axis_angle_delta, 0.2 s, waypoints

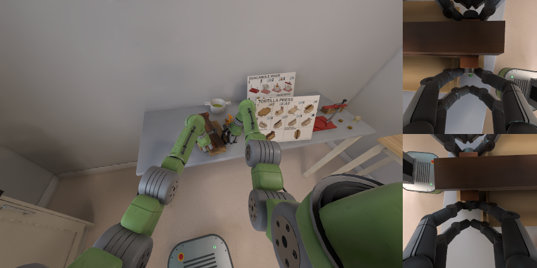R 606 -295 69, -3 32 -95, 99 11 1, 22, tips 19 -18 147, 18 20 147, -18 8 143, -18 -7 143. L 590 -164 69, 10 -30 -95, -99 -12 -7, 18, tips 18 16 146, 18 -18 146, -18 -6 142, -18 6 143. Base. Camera 113 -19 730, 66 -15 -74, -22 -98 0

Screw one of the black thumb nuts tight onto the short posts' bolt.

right position: 0.0 0.0 0.0; rotation: 0.11 -0.99 0.00 5.5; gripper: 2.3; thumb: 0.0 0.0 0.0; index: 0.0 0.1 -0.1; middle: 0.0 0.0 -0.1; ring: 0.0 -0.1 -0.1
left position: 0.0 0.0 0.0; rotation: 0.64 -0.27 -0.72 0.7; gripper: 0.4; thumb: 0.0 -1.2 -0.5; index: 0.0 1.9 -0.7; middle: 0.0 0.7 -0.3; ring: 0.0 -0.7 -0.3
base: 0.0 0.0 0.0
